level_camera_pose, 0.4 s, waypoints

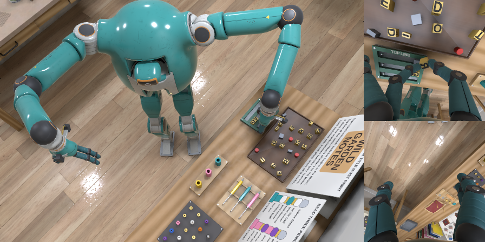R -500 1022 383, 0 100 0, 100 0 0, 126, tips 0 -75 146, 12 74 147, -12 74 147. L 206 1290 599, 0 100 -2, -53 -1 -85, 57, tips 0 16 146, 12 -103 128, -12 -13 148. Base. Camera 1361, -11 89 45, 99 12 0
R375756346500600500600500500126t500500500i500500500m500500500 L551822400500600498447499415057t500500500i500500500m500500500 B500500500

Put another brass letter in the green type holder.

L550824416503600496521495402043t500496499i500500501m500507497
